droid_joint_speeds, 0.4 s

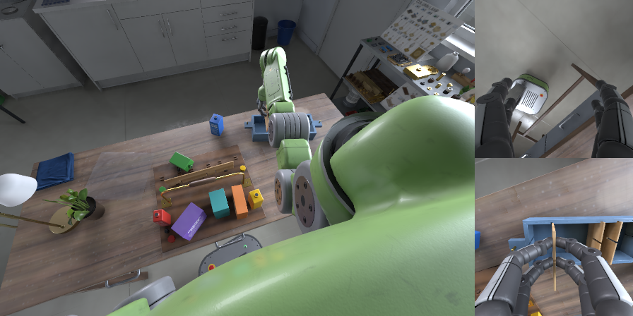R joints 28 24 56 19 136 121 -132, 561 -467 132, -2 -5 -100, -47 -88 5, 0, tips 19 -6 146, 18 7 146, -18 7 146, -18 -6 145. L joints 93 -22 81 50 127 140 -119, 64 597 125, 0 0 -100, 89 45 0, 126, tips 18 74 147, 18 -74 147, -18 -74 147, -18 74 147. Torso joints 799. Base. Head -30 60. Camera 90 -33 769, 43 -25 -87, -50 -87 0

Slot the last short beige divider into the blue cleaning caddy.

[0.00, 0.00, -0.02, 0.01, 0.01, -0.02, 0.02, 1.00, 0.000, 0.000, 0.000, 0.000, 0.000, 0.000, 0.000, 0.000, 0.000, 0.000, 0.000, 0.000, 0.00, 0.00, 0.00, 0.00, 0.00, 0.00, 0.00, 0.00, 0.000, 0.000, 0.000, 0.000, 0.000, 0.000, 0.000, 0.000, 0.000, 0.000, 0.000, 0.000, 0.000, 0.000, 0.000, 0.000, 0.00, 0.00]
